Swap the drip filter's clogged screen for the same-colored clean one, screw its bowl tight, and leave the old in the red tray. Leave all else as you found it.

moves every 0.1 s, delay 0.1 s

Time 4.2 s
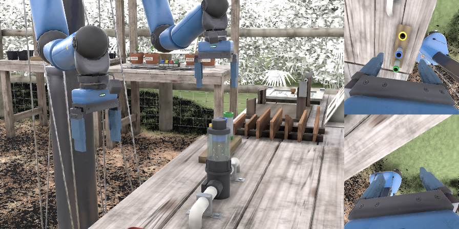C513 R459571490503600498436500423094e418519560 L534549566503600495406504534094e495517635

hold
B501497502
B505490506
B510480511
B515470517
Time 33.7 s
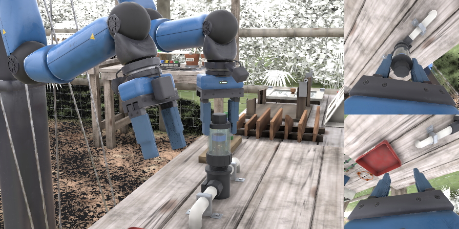C513 R499557430527594478563500577063e424523492 L528563487500600500403500474051e484504554

L500500500500498500500
hold
hold
hold
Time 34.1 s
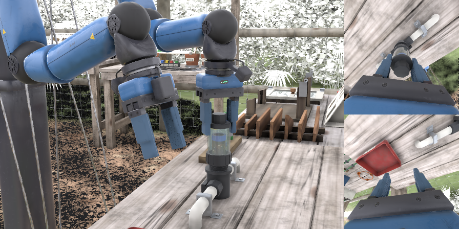C513 R499557430527594478563500577063e424523492 L528563487500600500405500470051e484504554

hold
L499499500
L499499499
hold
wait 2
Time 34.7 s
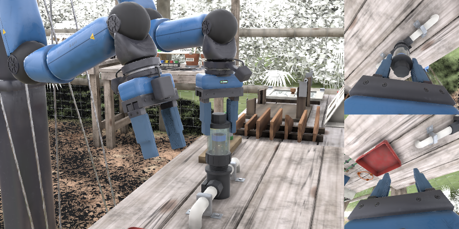C513 R499557430527594478563500577063e424523492 L528563487500600500405500470051e484504554

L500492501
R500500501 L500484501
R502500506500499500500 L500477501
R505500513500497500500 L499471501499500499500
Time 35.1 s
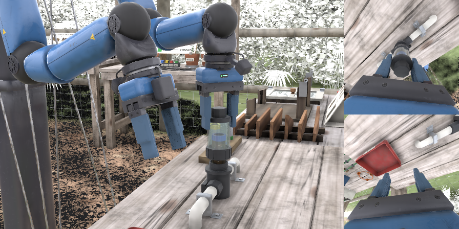C513 R499557431527594478563500577063e424523492 L528558487500600500405500470052e484504554

R510500523500494500500 L498467502497500498500
R515501534500491501500 L500467504496500497500
R520501544501488501500 L510474512496497496500
R524501551501487500500 L523482520496494496500
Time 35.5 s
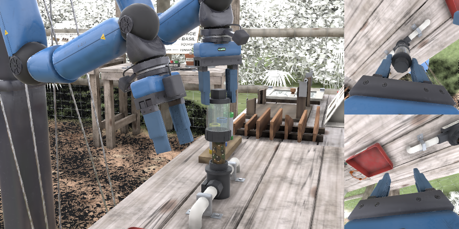C513 R505557442528594481554501584063e423523495 L528545488504600494405502469051e483506556

R525502554500486500500 L538490528496491496500
R525502555500486500500 L549496533496489496500
R525502554501486500500 L553498535496488495500
R525502553501486500500 L553497536497487495500
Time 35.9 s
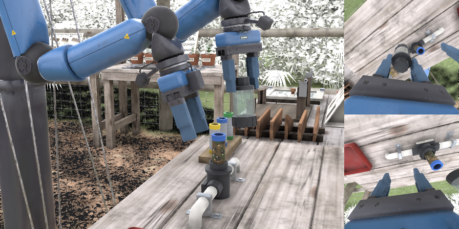C513 R517558469531594489533500594063e425524501 L549541503512599489412506453051e489508565

R522503547500487499500 L552497537496487495500
R519506538500490499500 L550497538496488495500
R515513524501493499500 L547498541496488495500
R513520511 L544498545496487496500
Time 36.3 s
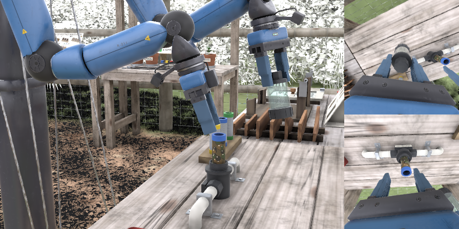C513 R526562486533594494518500598063e429523504 L571540520522597486423508437051e497508572

R510523503500499500500 L538498549497487497500
R509523500 L533498553498487497500
R507519499 L526499557499487498500
R504513499 L521499560500487499500
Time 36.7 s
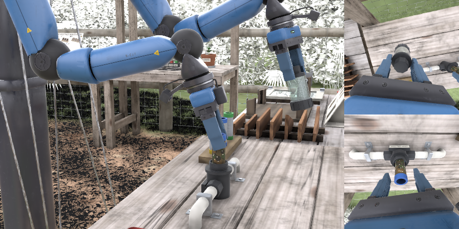C513 R530571487533594494517500599063e431522504 L585539540527595487435508424051e500509580

R501507499 L517499562500487499500
L515499562500487499500
L514500562500488498500
R500499500 L513500561500488498500
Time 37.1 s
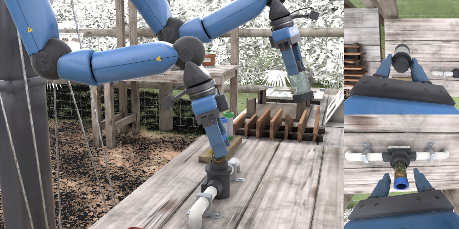C513 R530574486533594494517500599063e432522503 L593539571531595493454508412051e502511593

L512499555500489499500
L511499546500491499500
L508499532500493499500
L505499518500496499500
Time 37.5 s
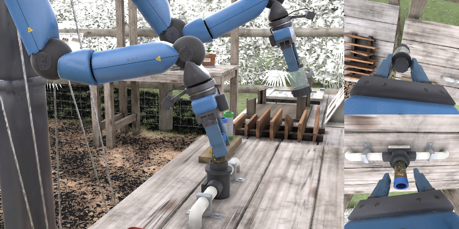C513 R530573486533594494517500599063e432522503 L598539591533594496467508406051e503511600

L502499508
hold
hold
hold
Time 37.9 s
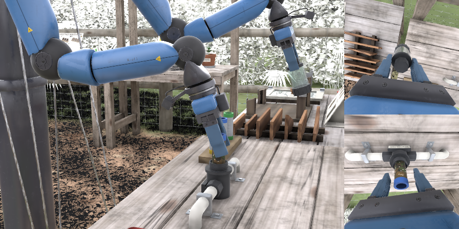C513 R530573486533594494517500599063e432522503 L598539593534594497468509406051e503511601

hold
hold
R500500500500500500460
R500500500500500500460
R499499500500500500460
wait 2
R500500500
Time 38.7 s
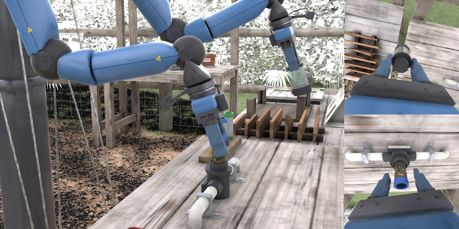C513 R530573486533594494517500599063e432522503 L598539593534594497468509406051e503511601

hold
hold
R500500500500500500466
hold
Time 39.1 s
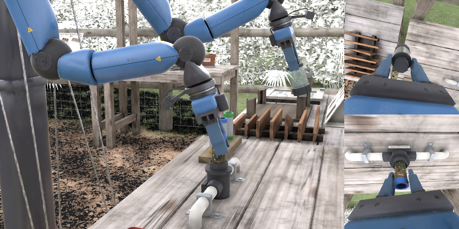C513 R530573486533594494517500599031e432522503 L598539593534594497468509406051e503511601

hold
hold
R500496500
R500490500
R499481499
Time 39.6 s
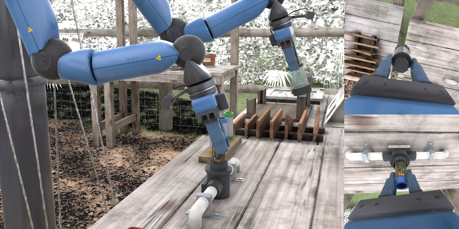C513 R530572486533594494517500599030e432522503 L598539593534594497468509406051e503511601

R498473497
R493476487501503500500
R486488470501508501500
R480498455500511501500
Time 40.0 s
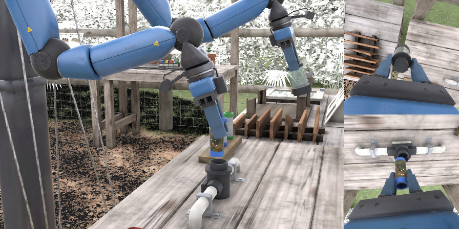C513 R528563482533594493521500598030e432522503 L598539594534594497468509406051e503511601

R476502446500512501500
R474504443500513501500
R474504443500514501500
R474504443499515500500
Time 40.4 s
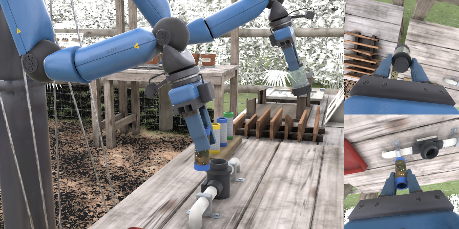C513 R516564455529595488541499591030e428522497 L598539593534594497468509406051e503511601

R474504442499514500500
R475505444499513500500
R477507448499513500500
R478511452499512500500
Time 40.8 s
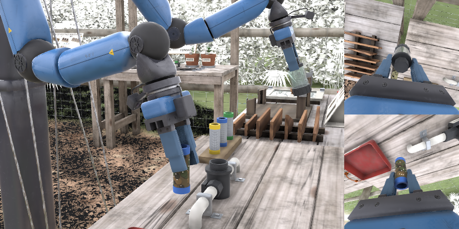C513 R506567431526595481559499581030e427522490 L598539593534594497468509406051e503511601

R479513454499511500500
R480514458499510500500
R482513461499510499500
R486511468499508499500
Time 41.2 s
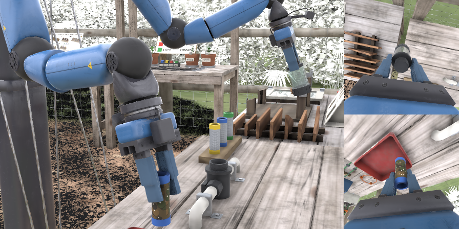C513 R498572414524594477570500572030e427520485 L598539593534594497468509406051e503511601

R491508479499505500500
R495504489499503500500
hold
hold
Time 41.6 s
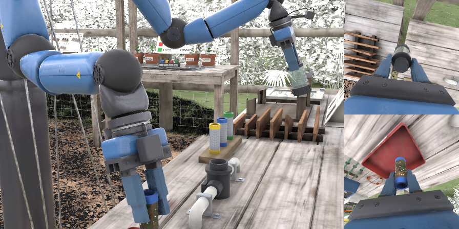C513 R494576405523594475575500566030e428519480 L598539593534594497468509406051e503511601

hold
hold
R500503500
R500507500
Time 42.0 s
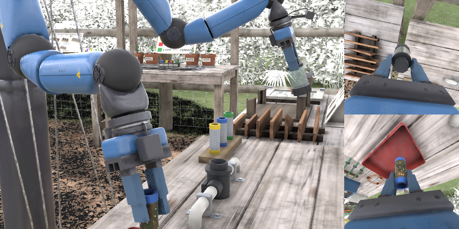C513 R494576406523594475575500566030e428519480 L598539593534594497468509406051e503511601

R499512500
R499517500
R500520500
R500519500
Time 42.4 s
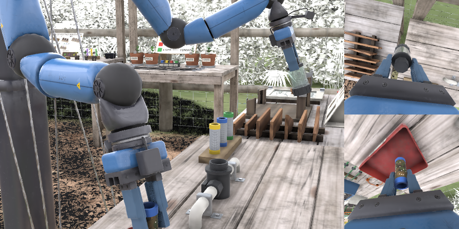C513 R494582406523594475575500566030e428519480 L598539593534594497468509406051e503511601

R500514500
R500508500500500500531
R500503500
hold
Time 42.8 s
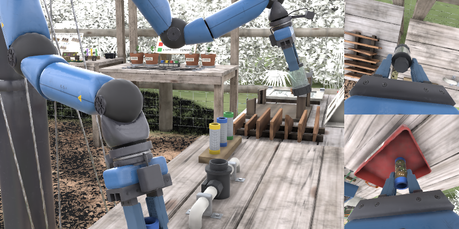C513 R494587405523594475575500566030e429518479 L598539593534594497468509406051e503511601

hold
hold
hold
hold
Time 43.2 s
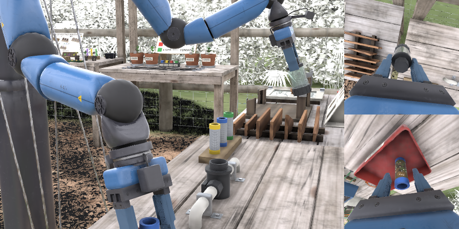C513 R494588405523594475575500566061e429518479 L598539593534594497468509406051e503511601

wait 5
R499500499
hold
hold
hold
R498493502
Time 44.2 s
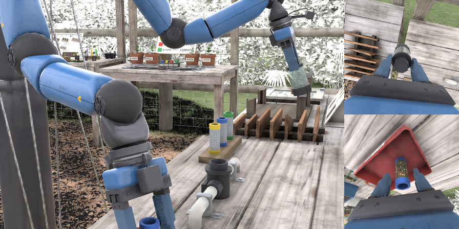C513 R494588405523594475575500566061e429518479 L598539593534594497468509406051e503511601

R496485504
R494474508
R492464512
R493462521501497500500
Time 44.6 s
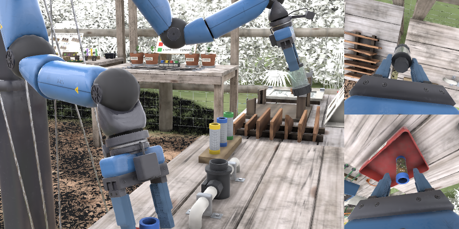C513 R492579408523594475575500566061e425520483 L598539593534594497468509406051e503511601

R498466531501494501500
R507479545501490501500
R516492558501487501500
R519498563501485502500
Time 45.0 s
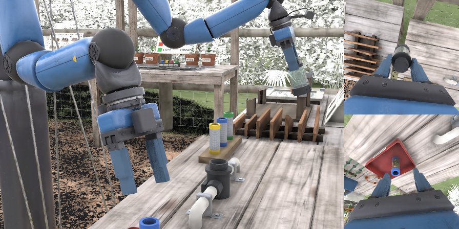C513 R492567421524594477569500573061e422523490 L598539593534594497468509406051e503511601

R519499564501484502500
R519499565501484501500
R519499565501484500500
R519499565501484500500
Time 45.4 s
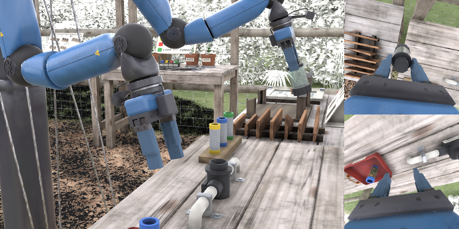C513 R502566452527595484548501588061e417525501 L598539593534594497468509406051e503511601

R519500564501484500500
R519500564501484500500
R519500565501485499500
R519500565501485499500
